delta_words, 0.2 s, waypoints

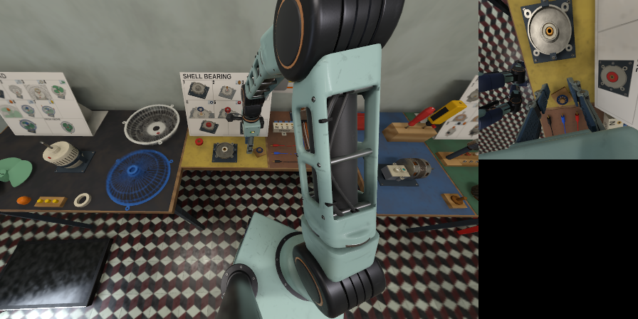R 44 614 439, 0 100 0, -11 0 99, 46. Camera 681, 0 86 51, 100 0 0

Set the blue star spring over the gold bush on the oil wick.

R right 45 down 1 near 1 tipaway 0
